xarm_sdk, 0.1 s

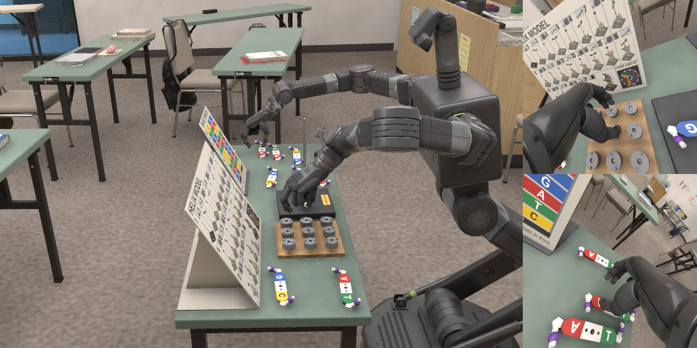R 620 -459 53, 0 1 -100, 100 -5 0, 37, tips 15 21 124, 24 73 125, 6 73 125, -10 40 66, -21 39 60. L 486 146 101, 5 -17 -98, -94 -33 1, 44, tips 15 -17 124, 24 -76 125, 6 -76 125, -10 -40 66, -22 -39 59. Base. Camera 553 1537 821, 2 -91 -41, -100 -1 -3
right.set_servo_cartesian([619.7, -459.5, 52.6, -179.9, -0.3, 87.4])
right.set_gripper_position(331)
right.move_thumb(15.2, 20.7, 124.1)
right.move_index(23.6, 73.4, 125.5)
right.move_middle(5.9, 72.9, 125.3)
right.move_ring(-10.1, 40.2, 66.3)
right.move_little(-21.4, 39.2, 59.6)
left.set_servo_cartesian([486.5, 145.8, 101.4, 179.7, -10.0, -70.6])
left.set_gripper_position(389)
left.move_thumb(14.8, -17.3, 124.2)
left.move_index(23.7, -76.1, 125.2)
left.move_middle(5.9, -76.5, 125.4)
left.move_ring(-9.8, -40.2, 66.4)
left.move_little(-21.6, -39.1, 59.4)
base.move(0.0, 0.0, 0.0)

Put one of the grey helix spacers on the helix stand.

right.set_servo_cartesian([619.7, -459.2, 53.1, -179.9, -0.3, 87.3])
right.set_gripper_position(333)
right.move_thumb(15.2, 21.2, 124.4)
right.move_middle(5.9, 73.1, 125.3)
right.move_ring(-10.2, 40.3, 66.5)
right.move_little(-20.7, 38.7, 59.7)
left.set_servo_cartesian([500.2, 187.2, 95.9, 180.0, -13.9, -62.2])
left.set_gripper_position(391)
left.move_thumb(14.9, -17.2, 124.3)
left.move_index(23.7, -76.2, 125.2)
left.move_ring(-9.9, -40.2, 66.5)
left.move_little(-21.1, -39.0, 59.5)
base.move(0.2, -0.1, 0.0)
